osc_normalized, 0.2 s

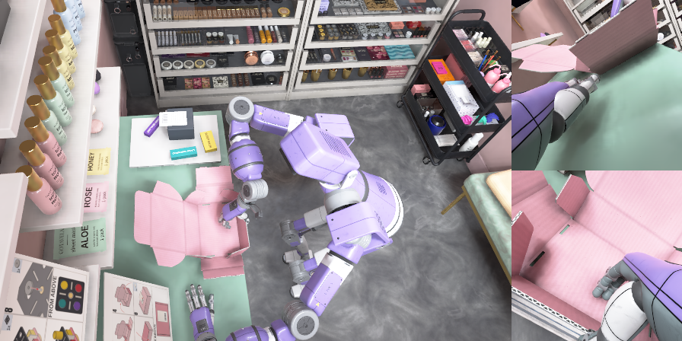R 418 0 845, -23 6 -97, 97 -5 -24, 56, tips 15 12 124, 20 80 125, 4 85 124, -12 79 122. L 578 306 805, 2 -31 -95, -18 93 -31, 29, tips 56 -104 75, 26 -143 97, 4 -153 102, -17 -142 101. Base. Camera 566 588 2180, -17 -51 -84, -98 18 8

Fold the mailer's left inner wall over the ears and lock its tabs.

[0.000, 0.000, 0.000, 0.000, 0.000, 0.000, -0.18, 0.000, 0.000, 0.000, 0.003, 0.006, 0.000, 0.000, 0.000, 0.000, 0.000, 0.000, 0.000, 0.044, -0.187, -0.088, -0.049, -0.012, -0.054, 0.39, 0.000, 0.000, 0.000, 0.000, 0.000, 0.000, 0.000, 0.000, 0.000, 0.000, 0.000, 0.000, 0.000, 0.000, 0.000]
